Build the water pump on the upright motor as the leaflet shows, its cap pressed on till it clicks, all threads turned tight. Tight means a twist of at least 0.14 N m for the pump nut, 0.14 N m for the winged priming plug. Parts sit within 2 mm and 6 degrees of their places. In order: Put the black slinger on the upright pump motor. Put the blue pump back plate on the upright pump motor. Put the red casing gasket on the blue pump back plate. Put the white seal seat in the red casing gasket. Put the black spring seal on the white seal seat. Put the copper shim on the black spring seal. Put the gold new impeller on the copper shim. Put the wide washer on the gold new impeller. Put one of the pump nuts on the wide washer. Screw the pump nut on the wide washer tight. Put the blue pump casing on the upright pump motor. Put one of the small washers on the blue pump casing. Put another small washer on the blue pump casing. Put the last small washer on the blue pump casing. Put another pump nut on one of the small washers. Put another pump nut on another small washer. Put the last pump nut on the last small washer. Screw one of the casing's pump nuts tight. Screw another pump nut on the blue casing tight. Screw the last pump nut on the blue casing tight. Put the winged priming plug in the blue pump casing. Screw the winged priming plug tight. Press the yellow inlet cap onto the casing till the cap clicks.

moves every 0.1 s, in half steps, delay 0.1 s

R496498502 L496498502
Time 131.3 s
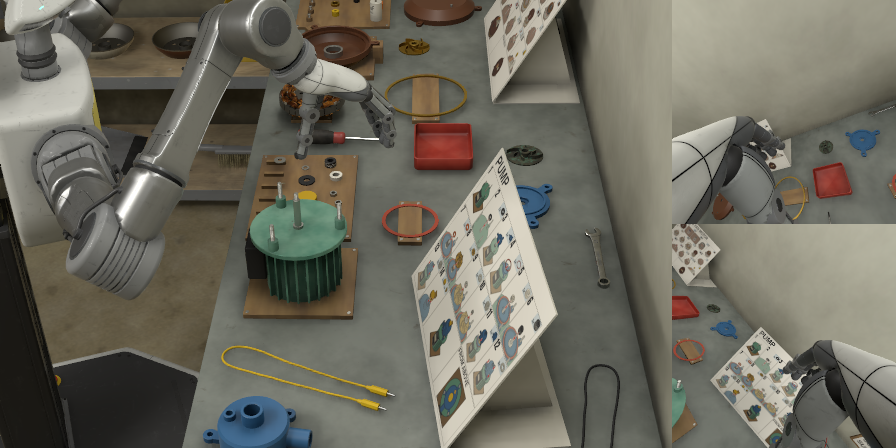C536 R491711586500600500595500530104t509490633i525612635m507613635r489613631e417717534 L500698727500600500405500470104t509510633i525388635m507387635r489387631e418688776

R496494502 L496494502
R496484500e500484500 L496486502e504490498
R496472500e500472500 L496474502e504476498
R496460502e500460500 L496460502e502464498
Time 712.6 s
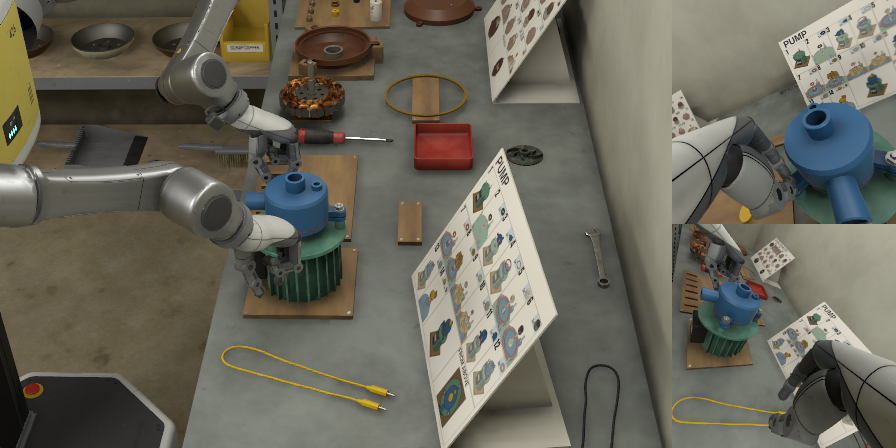C536 R463757564500600500575500567009t516532634i517569636m507547581r489544571e372674508 L461771650500599488400500500000t517460633i519436634m507453570r489456562e439689740

L498498500498514500500t500500499i499500500m500500502
L496498494498462500500t500501500
L496498496498422500500t500501499i498500499e521514426
L494498498500402500500i499500499
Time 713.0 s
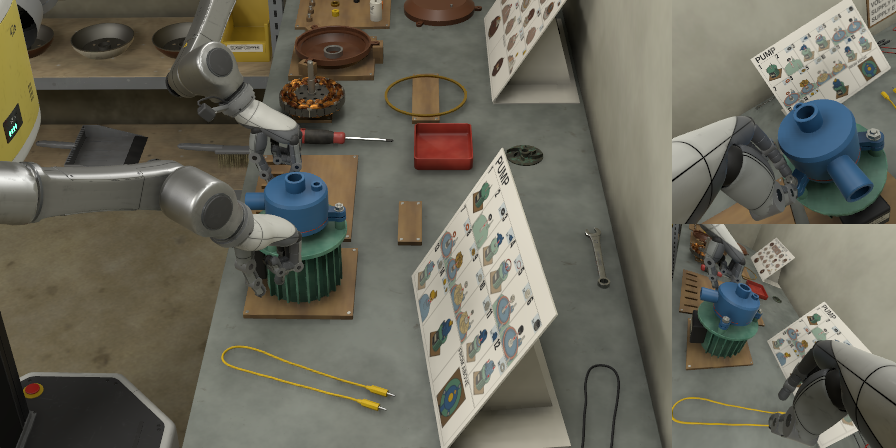C536 R463757564500600500575500566009t516532634i517569636m507547581r489544571e372674507 L461771650501599488401500490002t517462633i518435634m507453572r489455563e440689735

L494498500500398500500t499501501i498497501m499500508r500501508e520516398
L496498500502396500500t500494500i500504500m499500507r500501507
L494498500502404500500t501484496i502515496m500500503r500500503
L494498500502440500500t503471488i505527488m500500497r500499497
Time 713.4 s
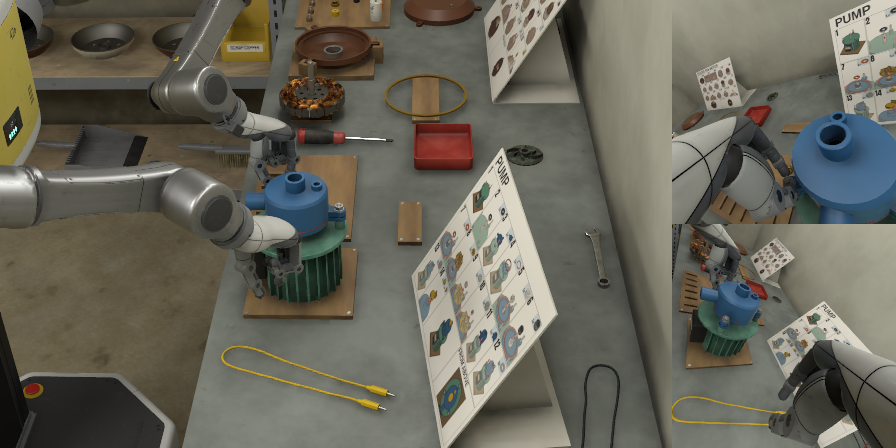C536 R463757564500600500575500567009t516532634i517569636m507547581r489544571e373674508 L461771650510599491439499421000t517461634i518436634m507453578r489456569e444694717

L498498502502486500500t503470486i505528486r500500497e502498482
L500498504502538500500t502478490i504522490m500500497r500500497
L500498506502578500500t502476490i504523490m500500497r500500497e493478554
L500498506500598500500t502477491i504522491m500500497
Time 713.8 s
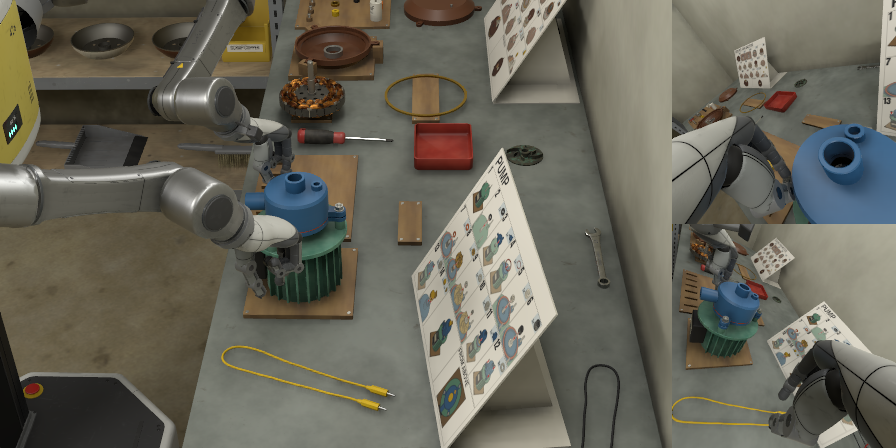C536 R463757564500600500575500567009t516532634i517569636m507547581r489544571e373674508 L461771650508599491425500434000t517460633i518437634m507453574r489456565e443692721

L502498506498602500500t502478491i503521491m500500497r500499497e482482594
L502498502498604500500t502479492m500500497r500499497
L502498502498596500500t501485494i501515494r500500498
L500498504498560498500t500494498i501505498m500500501r500501501e481496560
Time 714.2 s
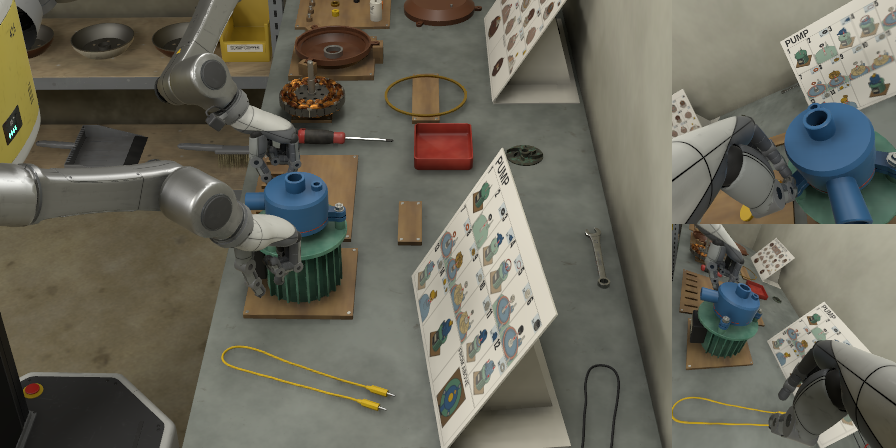C536 R463757564500600500575500567009t516532634i517569636m507547581r489544571e373674508 L461771650500599489400500492000t517460633i518437634m507453570r489455562e439689740

L498498502498514498500t500499500i502500500r500501502
L496498500498460500500t500500499i502499500
L496498500498420502500t500500499i501499500e523512432
L496498500498402500500t500500499
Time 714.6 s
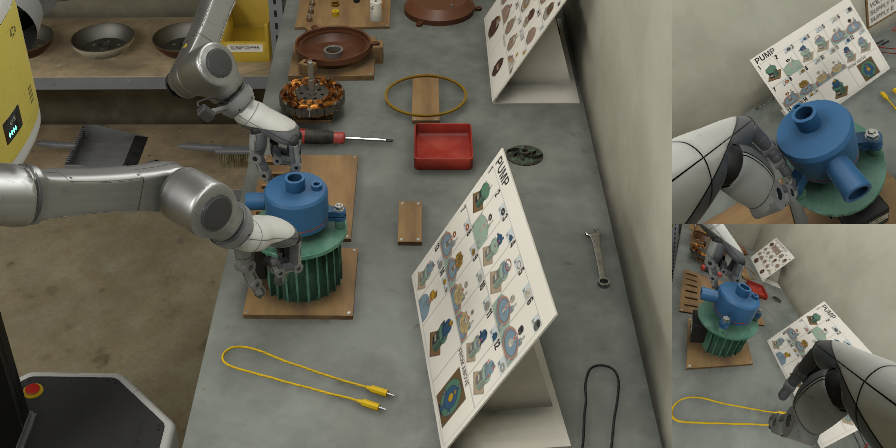C536 R463757564500600500575500566009t516532634i517569636m507547581r489544571e373674507 L461771650502599487402499481002t517462633i520435635m507453572r489456563e440689735

L494498498500398500500t500501501i497497501m500500508r500501508e520516398
L494500500502396500500t500496499i498502499m500500507r500500507
L496498500504404500500t501488497i500511497m500500503r500499503
L496496500504440500500t502476491i503523491m500500497r500499497
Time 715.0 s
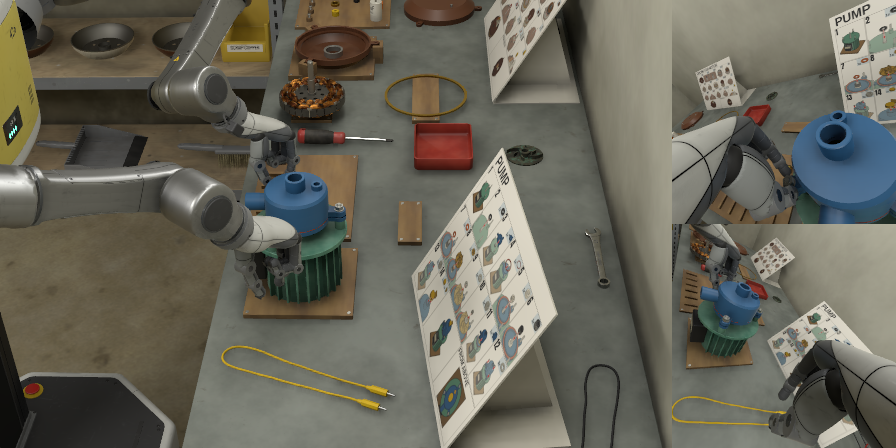C536 R463757564500600500575500567009t516532634i517569636m507547581r489544571e373674508 L461771650509599490433499426002t516463633i518435634m507453578r489457570e444694718

L496498502502484500500t504465483i506532483e502500482
L498498504500538500500t503468485i505530485m500500497r500500497
L500498506500580500500t503469486i505528486m500500497r500500497e493476558
L500498506500598500500t503471487i505527487m500500497
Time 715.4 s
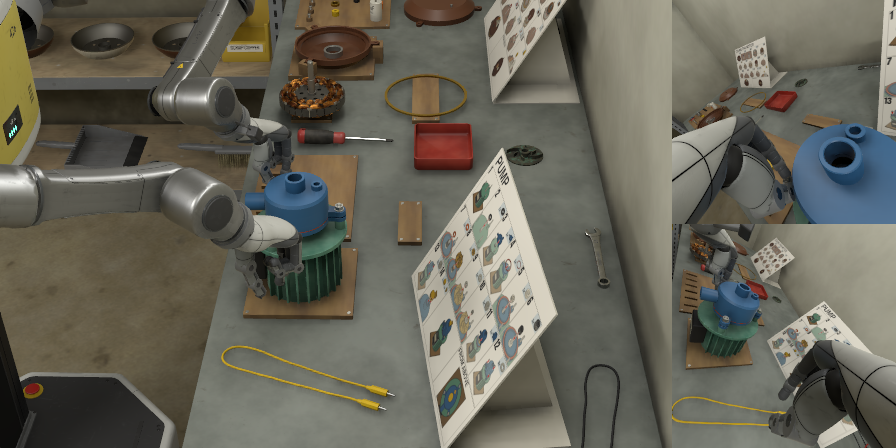C536 R463757564500600500575500567009t516532634i517569636m507547581r489544571e373674508 L461771650508599490425499434000t517460633i518437634m507453574r489456565e443692721

L502498504500602498500t503474488i504524489m500500497r500499497
L502498502498604498500t502477490i503521491m500500497r500499497e476488596
L500498504498596500500t501483494i503515494r500500498
L500498504498560500500t500494498i500505498m500500501r500501501
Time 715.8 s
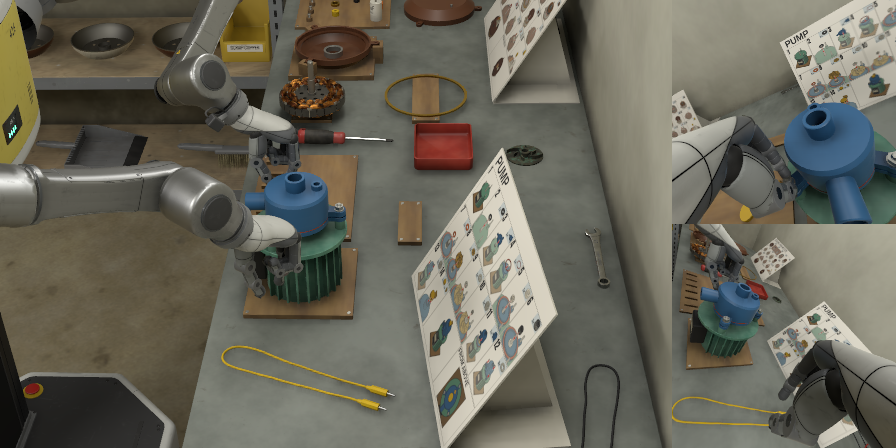C536 R463757564500600500575500567009t516532634i517569636m507547581r489544571e373674508 L461771651500599489400500500000t517460633i521436635m507453570r489455562e439688740

Lt500501500i497501499r500501502
L498498500498502500500i499500500
hold
L498498502t500500499i500499500
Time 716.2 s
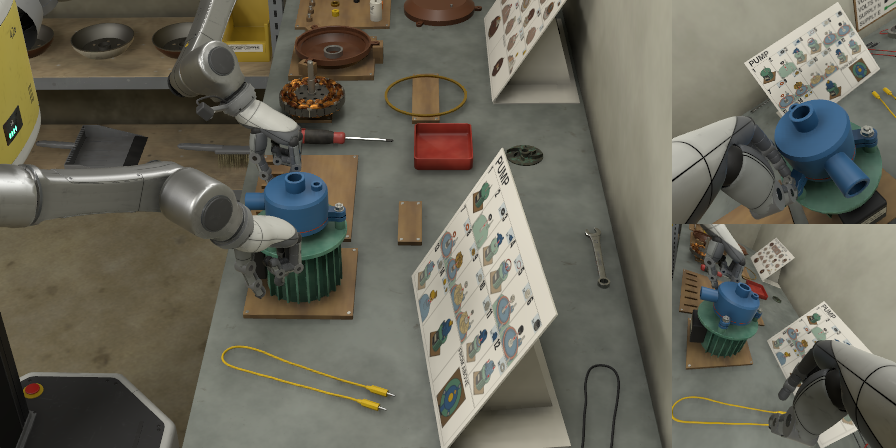C536 R463757564500600500575500566009t516532634i517569636m507547581r489544571e372674507 L461771650499599488400500510002t517462633i518435635m507453572r489456563e438688743

Lt500501500
L498498502500494500500t500501500i500499499
L498498502500462500500t500501500e513502466
L496498500500430500500i500499500
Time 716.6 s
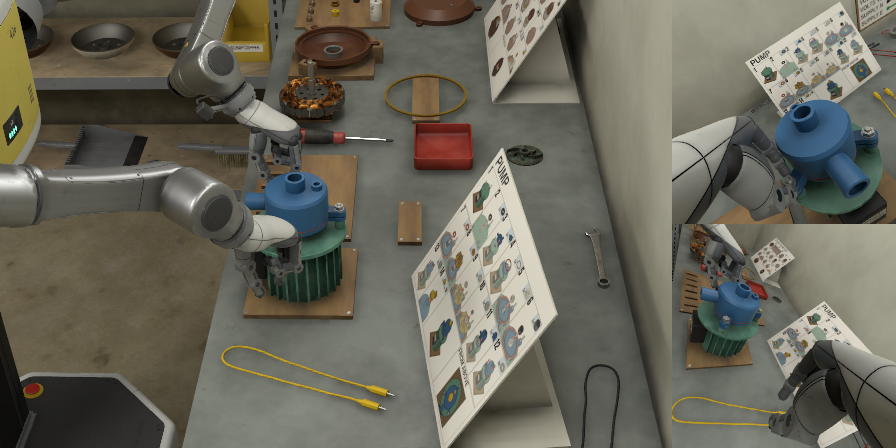C536 R463757564500600500575500567009t516532634i517569636m507547581r489544571e373674508 L461771650499599488400500505003t516463633i518434634m507453572r489456564e439689740

L496500498500412500500i500500501e525512416
L494500498502408500500t500502501i499496501m499500508r500501508
L496498500502408500500t500503501i499500501e517516412
L494498500502414500500t500496499i500503499m500500506r500500506
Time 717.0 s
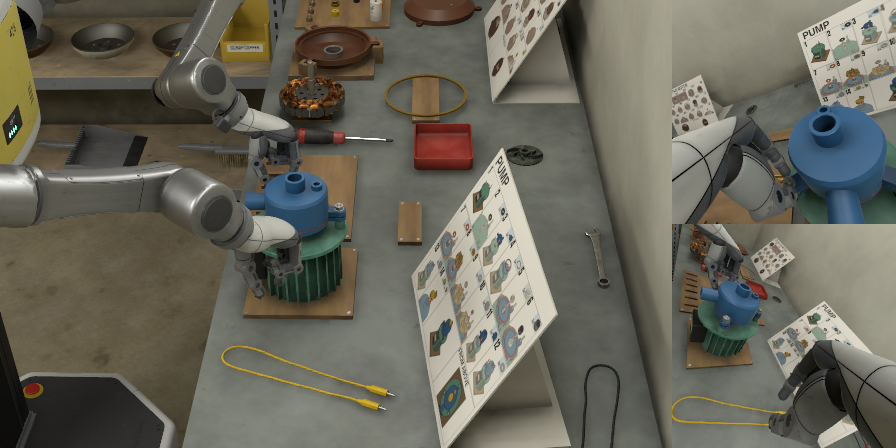C536 R463757564500600500575500567009t516532634i517569636m507547581r489544571e373674508 L461771650507599489421499439007t516466634i517431635m506453578r489457570e443692723

L494498500502446500500t501483495i502516495m500500499r500499499
Lt500500501i499500500m500500501r500499500
L498498504502496500500t499501500i499499500
Lt501486495i502514495m500500499r500500499
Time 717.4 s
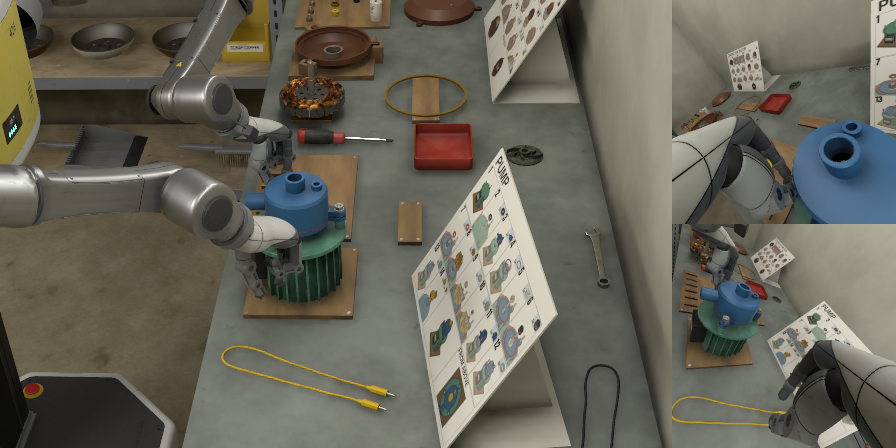C536 R463757564500600500575500567009t516532634i517569636m507547581r489544571e373673508 L461771650509599492438499422002t516462634i517435634m507453579r489456570e444693717

L498498502t503471487i505528488m500500496r500500497
Lt504466483i506531484
Lt504466483i506531484m500500497r500500497
L498498502500506500500t504467484m500500497r500500497
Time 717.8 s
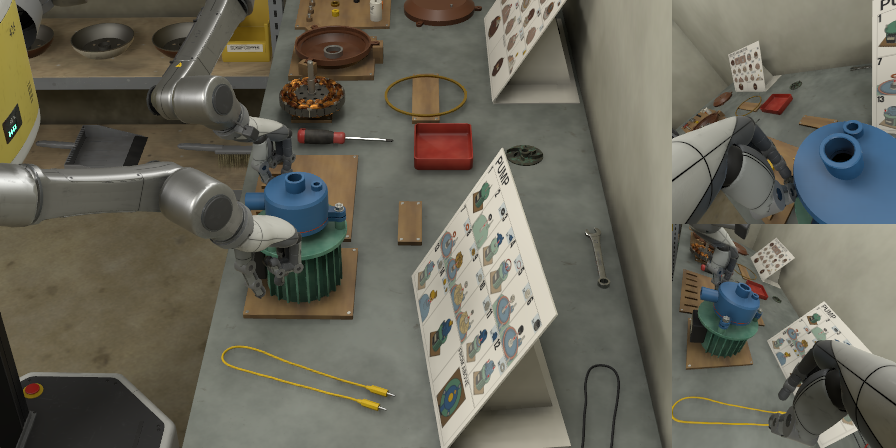C536 R463757564500600500575500567009t516532634i517569636m507547581r489544571e373673508 L461771650509599492438500422000t517460633i518438634m507453576r489456568e444694717

L500498502500538500500t503469485i505529485m500500497r500500497e496488526
L500498504500572500500t503471487i505527487m500500497r500499497
L500498504498588500500t503474489i505524489m500500497r500499497e487484578
L502498504498592500500t502476490i504522490m500500497r500499497
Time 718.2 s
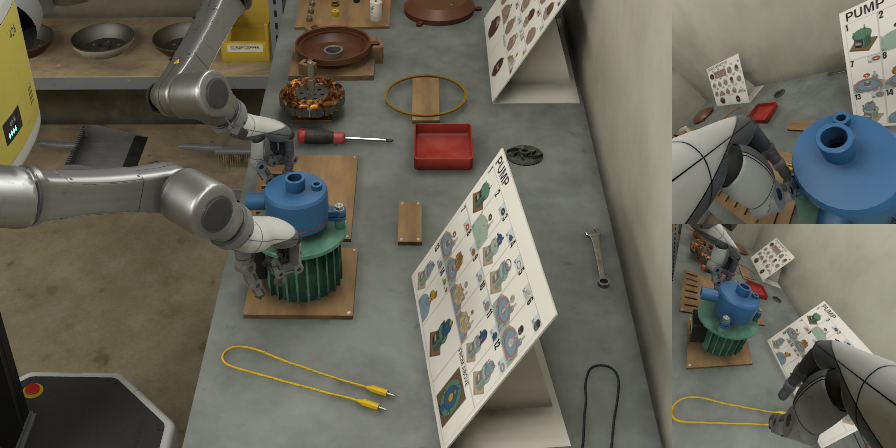C536 R463757564500600500575500567009t516532634i517569636m507547581r489544571e373674508 L461771650505599489411500454000t517460633i517437634m507453572r489455563e442690727

L502498502498592498500t502479492i504520492m500500497r500499497e477488590
L500498502498586498500t501484494i502515494r500499499
L500498502498554500500t501494498i501505498m500500501r500500501
L498498500498512500500t500500499i499500500r500501502
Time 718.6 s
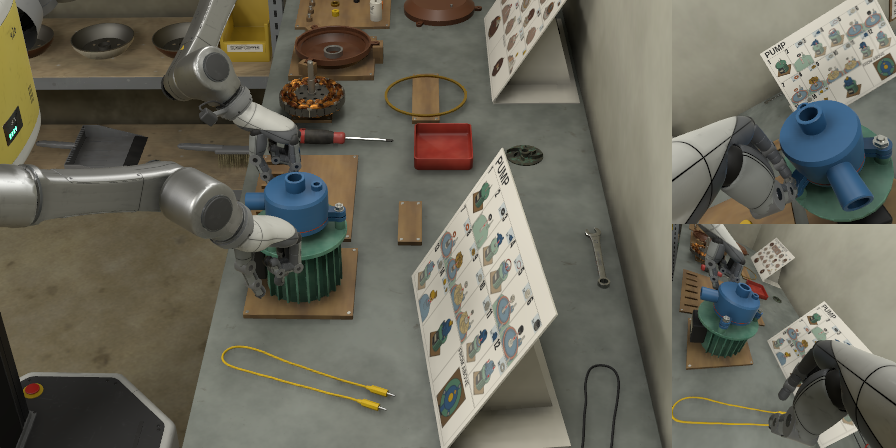C536 R463757564500600500575500566009t516532634i517569636m507547581r489544571e372674508 L461771650499599489400500509000t517461633i517437634m507453569r489454561e438688742

L496500500498460500500t500501500i500499500e513506468
L496500500498420500500
L496500500498400500500i500500499e524514404
L494500500500396500500t499503501i499498501m500500510r500501509
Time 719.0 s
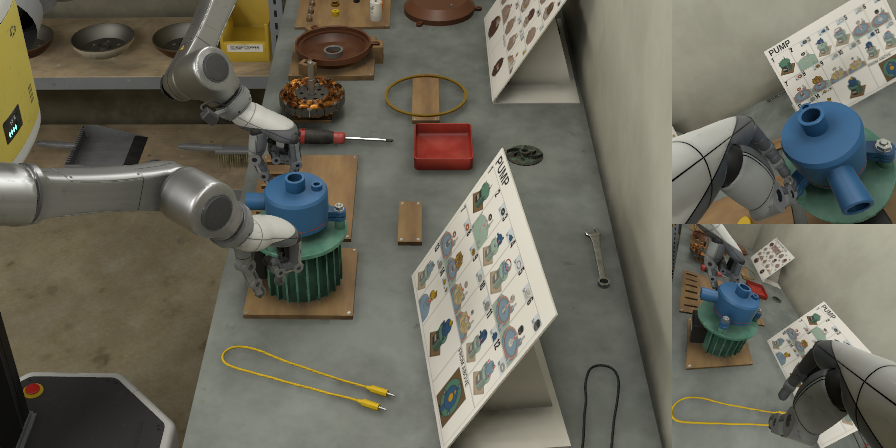C536 R463757564500600500575500566009t516532634i517569636m507547581r489544571e373674508 L461771650503599487404499473003t516463633i517435634m507453571r489455563e442691731

L494498500502396500500t499501501i499497501
L494496500504402502500t500493498i500505499m500500506r500501505
L494498500504440502500t502478493i503519493m500499498r500500498
L496498500502486500500t500499500i500499500m500500501r500500501e500486472
